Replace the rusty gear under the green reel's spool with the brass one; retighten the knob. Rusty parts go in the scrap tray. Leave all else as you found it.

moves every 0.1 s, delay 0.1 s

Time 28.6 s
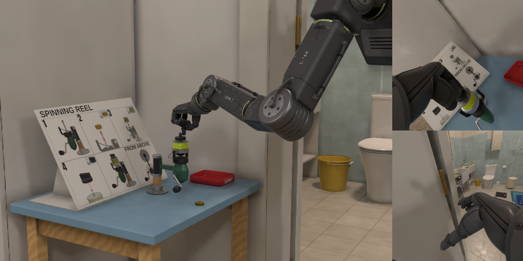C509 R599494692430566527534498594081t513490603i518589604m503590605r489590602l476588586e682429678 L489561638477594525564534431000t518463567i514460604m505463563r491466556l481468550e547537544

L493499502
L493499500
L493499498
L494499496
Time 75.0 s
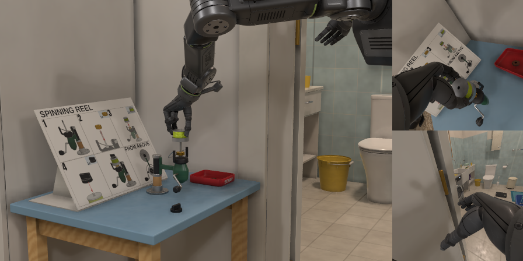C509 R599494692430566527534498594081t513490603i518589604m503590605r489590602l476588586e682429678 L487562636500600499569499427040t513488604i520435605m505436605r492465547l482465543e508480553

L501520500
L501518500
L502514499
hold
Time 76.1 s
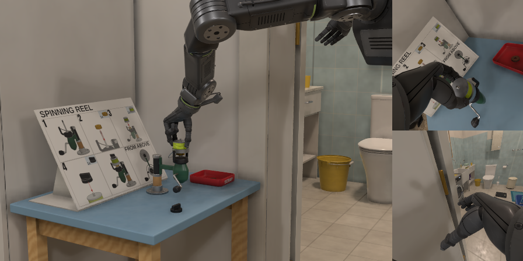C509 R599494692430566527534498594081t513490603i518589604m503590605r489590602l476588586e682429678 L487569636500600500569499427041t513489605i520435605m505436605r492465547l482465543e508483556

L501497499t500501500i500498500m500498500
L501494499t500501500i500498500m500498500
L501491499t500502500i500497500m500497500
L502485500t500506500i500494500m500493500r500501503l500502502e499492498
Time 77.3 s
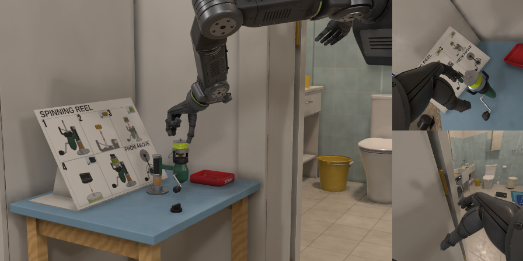C509 R599494692430566527534498594081t513490603i518589604m503590605r489590602l476588586e682429678 L488563622479597511570522432056t513495605i520427606m506427605r492466555l482467548e511481538

L506534444502494505500t500488500i500510500m500512500
L506540448501494503500t500489500i500511500m500512500
L505545454501494502500t500490500i500511500m500506500
L505548463501494502500t500497500i500506500m500505500
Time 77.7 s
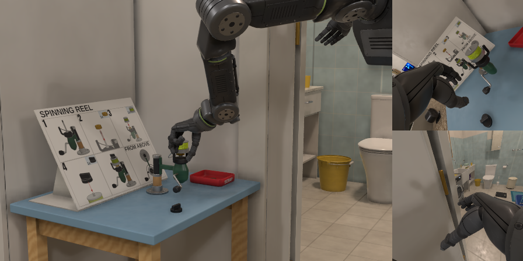C509 R599494692430566527534498594081t513490603i518589604m503590605r489590602l476588586e682429678 L489574604473596511573528438032t513483605i520438606m505440606r492466556l482468550e513483535

L504547474502495502500t500497500i500504500e498525520
L504540484502495503500t500498499i500503499m500503499e498525523
L503529492502496504500t500491498i499505498m500505498r500500498l500499499e499522522
L503517496t500499500i500501500m500501500r499500500l500499500
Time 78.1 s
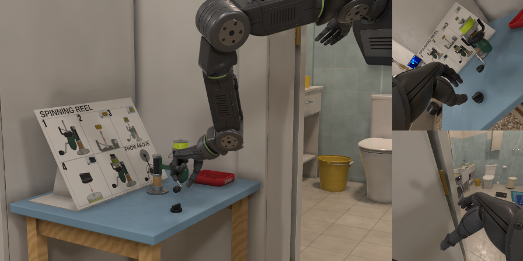C509 R599494692430566527534498594081t513490603i518589604m503590605r489590602l476588586e682429678 L490589596470595512576531443023t513479604i520444605m505443605r492466556l482468550e512491541

Li500498501m500499501r500500501
Lt500503501r500500501
L501500499i500499500
hold
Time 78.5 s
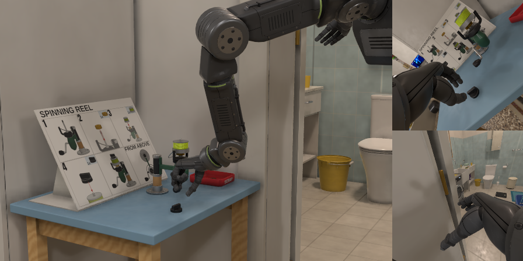C509 R599494692430566527534498594081t513490603i518589604m503590605r489590602l476588586e682428679 L490592595468594512576533444022t513478605i520443606m505443605r492466556l482467550e512493543

hold
L497503502498501494500t500498500i500501500m500501500
L493508504495501488500
L489515507494502483500
L487519510494502481500
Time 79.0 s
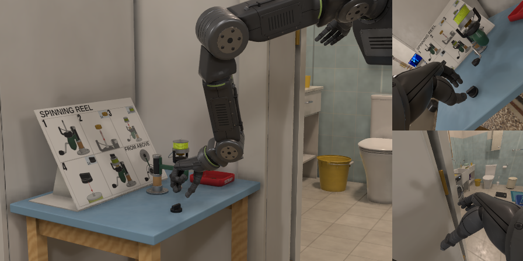C509 R599494692430566527534498594081t513490603i518589604m503590605r489590602l476588586e682429679 L489595595475596509578525443020t513477605i520444605m505444605r492466556l482467550e512492543

L488520509494502483500
L491517508496502487500t500498500i500503500m500503500
L495512505t500496499i500503499m500503499
L498509502499501496500t500498500i500502500m500502500
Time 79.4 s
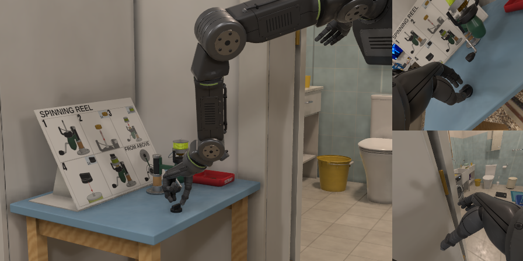C509 R599494692430566527534498594081t513490603i518589604m503590605r489590602l476588586e682428679 L485601598494600504580507440017t513476605i520446605m505446605r492466556l482467550e512494548

Lt500495499i500502499m500502499r500500499
L501502499t501490497i499505499m500505498r500500498l500500498
Lt500501500i500500501m500500501r500499500l500501500
Lt499502501i500500501m500501501r500500501
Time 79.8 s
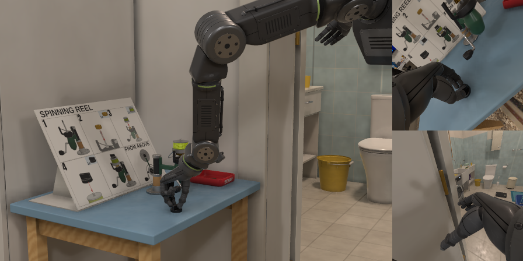C509 R599494692430566527534498594081t513490603i518589604m503590605r489590602l476588586e682428679 L485603598496600503579505440006t513469603i519450604m505450604r492466555l482467549e512495548

Lt499502501m500499500r500500501
Lt500492498i500504498m500504498r500500499l500500499
Lt500499500i500503500m500502500r500500499l500499500
Lt500498501i500504500m500503501r500500501
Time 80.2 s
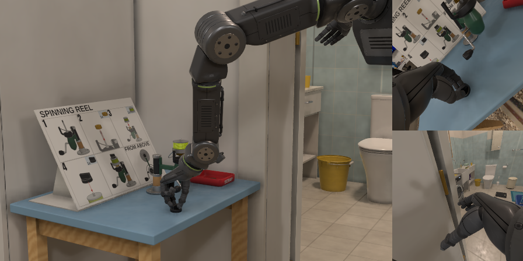C509 R599494692430566527534498594081t513490603i518589604m503590605r489590602l476588586e682428678 L485603598496600503579505440006t513469603i520450605m506450604r492466555l482467549e512495548

Lt500499500i500501500m499500500r500500501
Lt501491497i499503498m499503498r500500498l500500498
Lt502484493i499505497m499505496
Lm500506497l501500498
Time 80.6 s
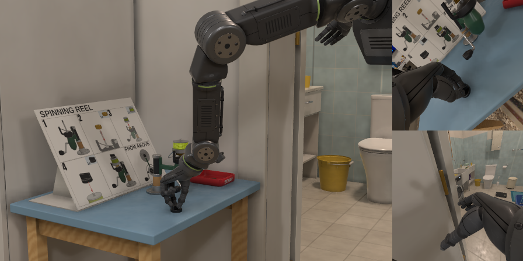C509 R599494692430566527534498594081t513490603i518589604m503590605r489590602l476588586e682428678 L485603598496600503579505440004t513468604i519451605m505451604r492466554l482467549e512495548

Li499508497m500507497r500500498l501499498
Lt501487495r500500498
Lr500500498l500500498
Lr500500498l500500498
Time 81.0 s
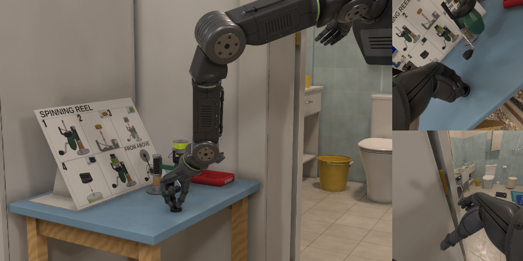C509 R599494692430566527534498594081t513490603i518589604m503590605r489590602l476588586e682428678 L485603598496600503579505440003t513467603i520451604m505451604r492466551l482466546e512495548

hold
Lr500500498l500500498
L501497500
L501495500
L502489500501500503500r500499498l500499499
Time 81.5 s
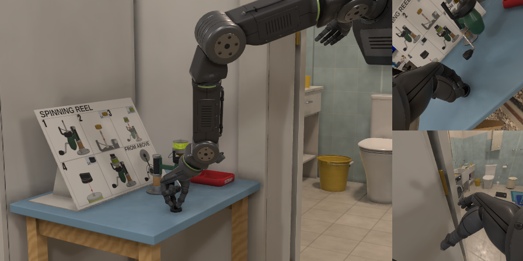C509 R599494692430566527534498594081t513490603i518589604m503590605r489590602l476588586e682428679 L485603599496600503579505440003t513467603i520451604m505451604r492466549l482466544e512494548

L502483499502500507500
L503472500504501512500
L504461503506502516500
L504451507507503517500
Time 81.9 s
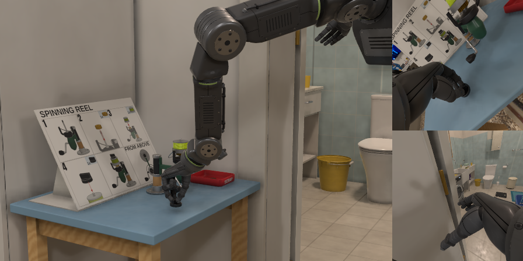C509 R599494692430566527534498594081t513490603i518589604m503590605r489590602l476588586e682428679 L485597599488599506578513439003t513467603i520451604m505451604r492465547l482465543e512491544

L504444512506504516500r499499500
L504442519505505512500
L503443526504505507500
L503446533503505503500
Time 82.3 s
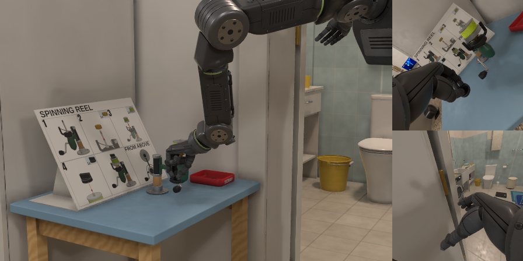C509 R599494692430566527534498594081t513490603i518589604m503590605r489590602l476588586e682429679 L485579603472595513572529437003t513467603i520451604m505451604r491465547l482465543e512484537

L503450540503505501500
L503455546502505499500
L504462551500506497500e494496515
L503470553498505493500e491496525
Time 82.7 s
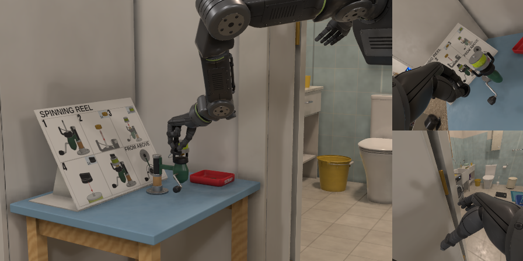C509 R599494692430566527534498594081t513490603i518589604m503590605r489590602l476588586e682429679 L486564616472595516569532434003t513467603i520451604m505451604r491465548l482465543e512481537

L503479552495505489500
L502489544492504486500
L501498532489503483500
L501501520490503485500
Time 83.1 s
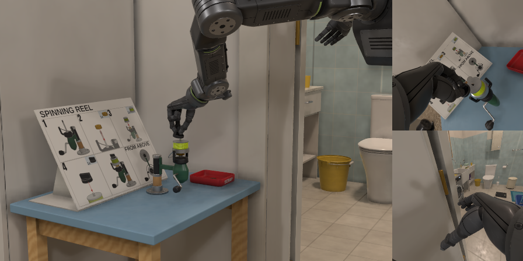C509 R599494693430566527534498594081t513490603i518589604m503590605r489590602l476588586e682429678 L487558632485598511568519429003t513467603i520451604m505451604r491465548l482465543e509480547

L501501510
hold
L501499500499500499500
hold
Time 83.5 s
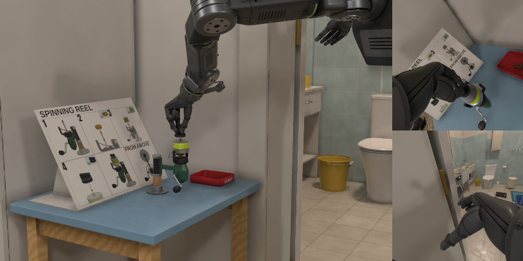C509 R599494692430566527534498594081t513490603i518589604m503590605r489590602l476588586e682429678 L487559636496600504568506427003t513467603i520451604m505451604r491465548l482465543e508479551

hold
hold
L502501500
L503502499
L503503499
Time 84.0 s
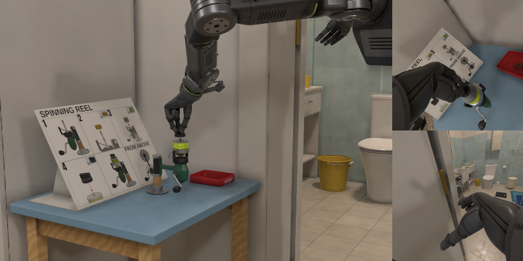C509 R599494692430566527534498594081t513490603i518589604m503590605r489590602l476588586e682429678 L487559636496600504568506427003t513467603i520451604m505451604r491465548l482465543e508479551

L503504499
L502504500
L502504500500503500500
L502502499500517500500
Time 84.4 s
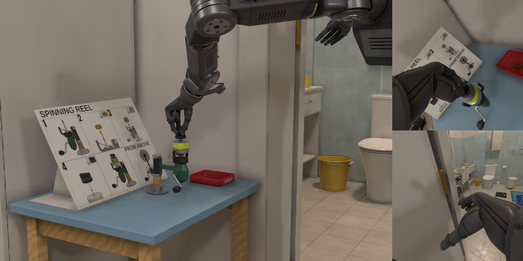C509 R599494692430566527534498594081t513490603i518589604m503590605r489590602l476588586e682429678 L487561636496600504568506427003t513467603i520451604m505451604r491465548l482465543e508480551

L502502499499534499500
L502499500500539500500
L501499500501528500500
Le499492503
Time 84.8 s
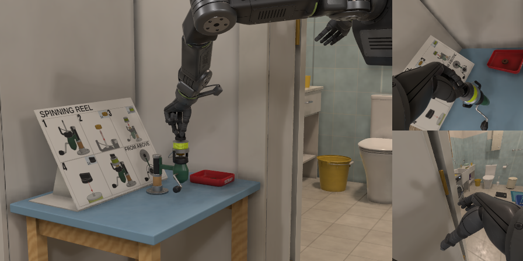C509 R599494692430566527534498594081t513490603i518589604m503590605r489590602l476588586e682429678 L487561636498600504538505408003t512467603i520451605m505452604r491465548l482465543e508477550

hold
L502499500
hold
hold
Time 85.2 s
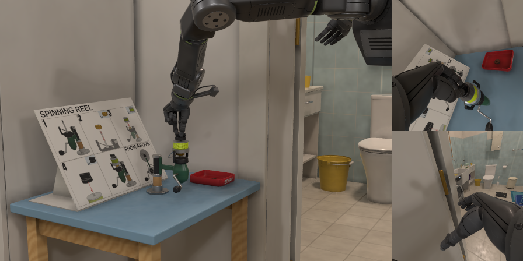C509 R599494692430566527534498594081t513490603i518589604m503590605r489590602l476588586e682429678 L487561636498600505535505406003t513467603i520451605m505452604r491465548l482465543e508476551

L502498500t501489496i499506498m500505498
Lt500496498i500502499m500502499
L502497500t500501500i500499500m500499500
L502496500t500501500i500499500
L502493500t500501500i500498500m500498500
L502491499501499501500t500501500i500498500m500497500
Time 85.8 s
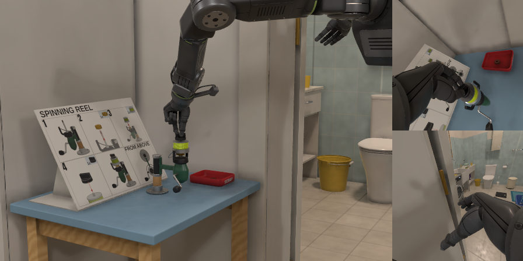C509 R599494692430566527534498594081t513490603i518589604m503590605r489590602l476588586e682429678 L487561636498600505535505406007t512470604i520450605m505451604r491465548l482465543e508476551

L503490497503495502500t500502500i500497500
L504492495506490504500t500504500i500499500m500498500r500500501l500500501
L505492495509486506500t500504500i500498500m500498500r501502503
L506493494511483507500t500504501m500498501r500501505l500502504
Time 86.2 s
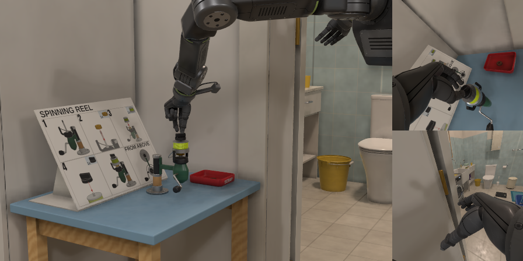C509 R599494692430566527534498594081t513490603i518589604m503590605r489590602l476588586e682429678 L488558635495600508540509409012t512472604i520447605m505448604r491465548l482465544e509477546

L506493495512482507500i500498501l500501503
L506494496512482507500m500499501r500500502l501502503
L505495497512483507500r500500502l501501502
L504496498512484507500l501501502
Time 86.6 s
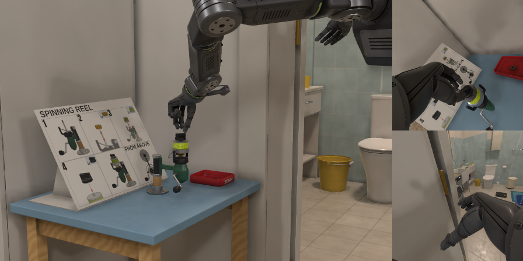C509 R599494692430566527534498594081t513490603i518589604m503590605r489590602l476588586e682429678 L489556634485597518556524421018t512476605i520445606m505446605r491466552l482467547e510480542

L503497499509488505500r500500502
Lr500500502l500500501
hold
Ll500500501
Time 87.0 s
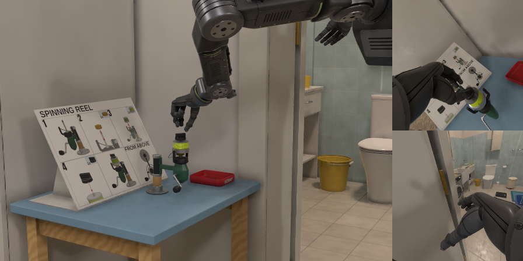C509 R599494692430566527534498594081t513490603i518589604m503590605r489590602l476588586e682429678 L489555634477594525564534431018t512476605i520445606m505446605r492466555l482468549e510482542

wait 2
Lt504499500i501496500m500499500
Lt524488497i502479500m500490503r500501504l500500501
Lt539473487i502460495m500464503r499493529l500499513
Lt538459473i502446481m499439490r495457545l493480534
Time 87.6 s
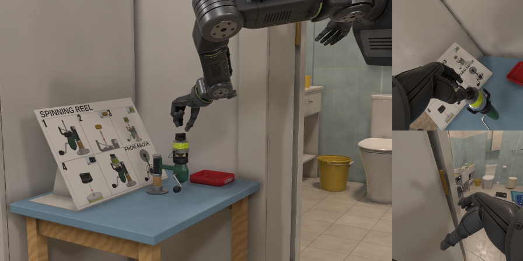C509 R599494692430566527534498594081t513490603i518589604m503590605r489590602l476588586e682429678 L489556634477594525564534431022t527470604i521432606m505439608r492467558l482468551e510482542

Lt517453464i500460480m499442480r494420526l484445530
Lt498461469i500478484r495421497l484436511
Lt492477480i500492493r498452480l489450488
Lt495492492i499500501m499498498l497479487
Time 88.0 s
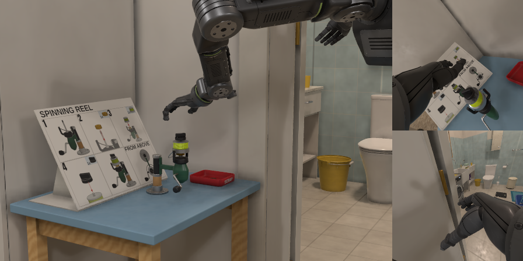C509 R599494692430566527534498594081t513490603i518589604m503590605r489590602l476588586e682429678 L489556634477594525564534431024t552416563i522384586m504375590r485383587l466405580e510482542

Lt498505504i495518514m499517511r500503503
Lt495518511i492545522m499557514r502538518l502512508
Lt485529512i494565516m501581488r504575504l509549510
Lt475536503i497557505m502566464r505575470l515565486
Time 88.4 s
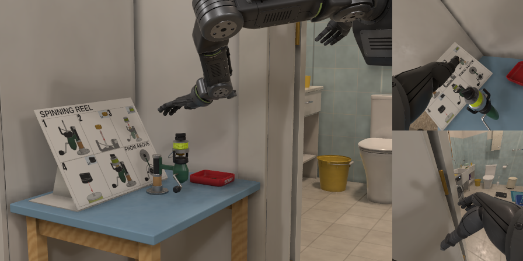C509 R599494692430566527534498594081t513490603i518589604m503590605r489590602l476588586e682429678 L489556634477594525564534431000t547425571i516413604m503414606r486404598l467407580e510482542

Lt475531495i500532498m503532463r505546457l512550467
Ll509519467
Lt493509498i500503499m500502494
Lt495502498i500502499m500500496r500500495
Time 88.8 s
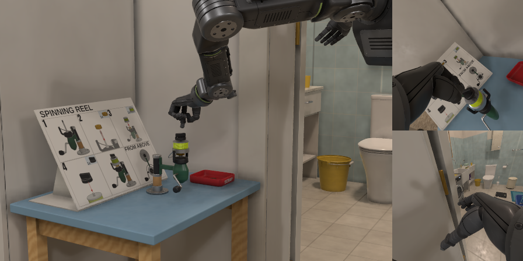C509 R599494692430566527534498594081t513490603i518589604m503590605r489590602l476588586e682429678 L489556634477594525564534431000t521461570i514457605m505464566r492466559l481467553e510482542

L501502497t498501499m500499496
L501509494500500501500t498501499
L501514493t499501499i500501500m500500499
L501516494t499500499
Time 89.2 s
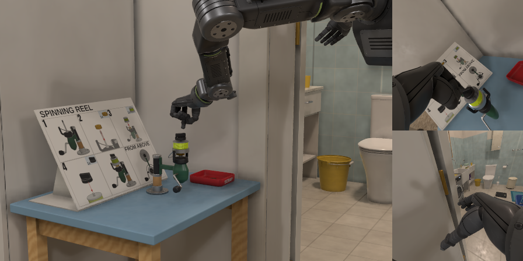C509 R599494692430566527534498594081t513490603i518589604m503590605r489590602l476588586e682429678 L489558632477594525564534431000t518463568i515461604m505463562r492466556l481467550e510483542

L499512497i500499500
L497507499
L494502500
L493500501
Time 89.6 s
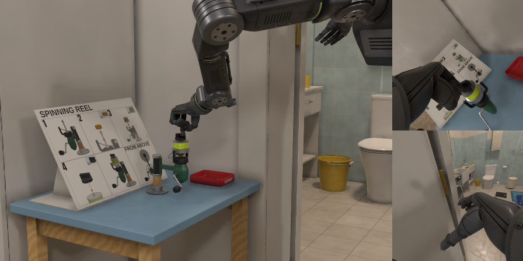C509 R599494692430566527534498594081t513490603i518589604m503590605r489590602l476588586e682429678 L488561632476594525564534431000t518463568i515460604m505463562r492466555l481467550e510484543

L492499502
L493499503
L493499504i499497501
L494499506i499496502
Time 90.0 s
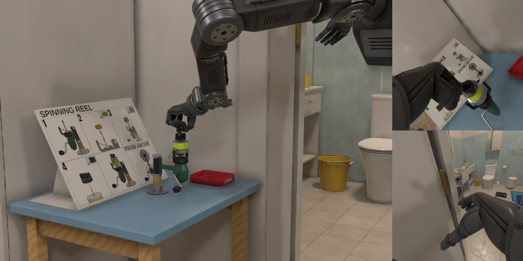C509 R599494692430566527534498594081t513490603i518589604m503590605r489590602l476588586e682429678 L486561632477594525564534431000t518463568i515463603m505463562r492466555l481467550e510484544

L495499507i499496502
L496499508
L499499509i499496501
L501498509i499495502
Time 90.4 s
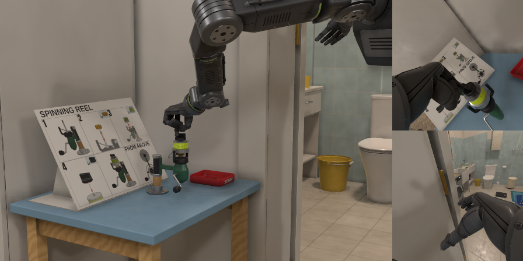C509 R599494692430566527534498594081t513490603i518589604m503590605r489590602l476588586e682429678 L484561634476594525564534431000t518463568i515463604m505463562r492466555l481467550e510485546

L505498509i499496501
L507498508
L510499507i499496501
L511499505i499496501
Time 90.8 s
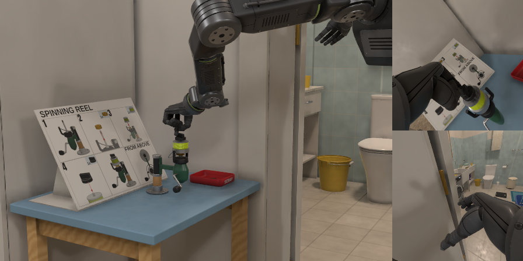C509 R599494692430566527534498594081t513490603i518589604m503590605r489590602l476588586e682429678 L484561637476594525564534431000t518463568i515461604m505463562r492466555l481467550e509485548

L513499503i499495501
L514499500i499495501
L514499498
L513499496
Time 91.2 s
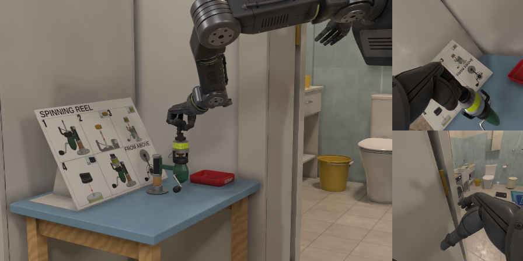C509 R599494692430566527534498594081t513490603i518589604m503590605r489590602l476588586e682429678 L487561637476594525564534431000t518463568i514456606m505463562r492466555l481467550e509486548

L512499494i500501500
L510499492
L508499491
L506500490i501505499
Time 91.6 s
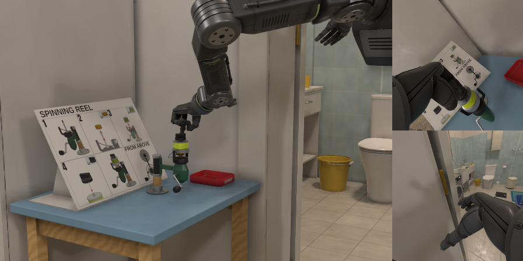C509 R599494693430566527534498594081t513490603i518589604m503590605r489590602l476588586e682429678 L490561636476594525564534431000t518463568i513452607m505463562r492466555l481467550e510485546

L503499490i501507498
L500499489i501508498
L497499490i501509497
L493500491500500500500i501510497
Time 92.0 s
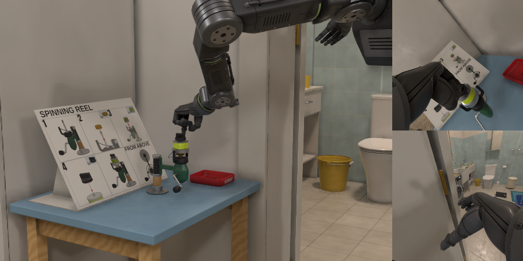C509 R599494693430566527534498594081t513490603i518589604m503590605r489590602l476588586e682429678 L491561634477594525564534431000t518463568i514452607m505463562r492466555l481467550e510485544

L490500491i501510497
L488500494i501508497
L489500497i501506498
L489500501
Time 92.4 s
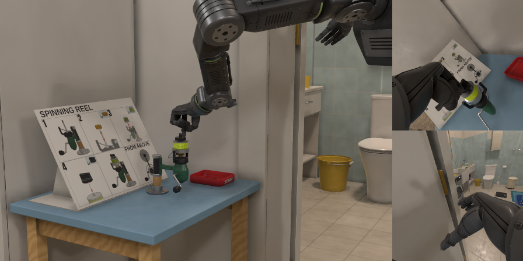C509 R599494692429566527534498594081t513490603i518589604m503590605r489590602l476588586e682429678 L488561632477594525564534431000t518463568i516466602m505463562r492466555l481467550e510484543

L491499504
L492499506i499496502
L494499508i499495502
L495499508i498494503
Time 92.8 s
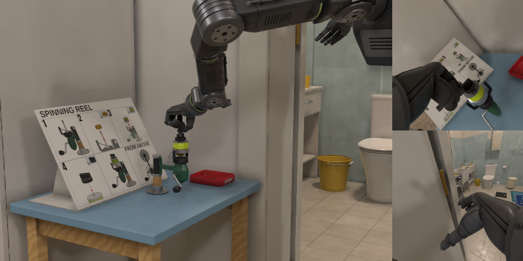C509 R599494692430566527534498594081t513490603i518589604m503590605r489590602l476588586e682429678 L484562633477594525564534431000t518464568i516467602m505463562r492466555l481467550e510485544

L498499509i498493503
L500499509i498494502
L504499509i499495502
L506498509i499497501
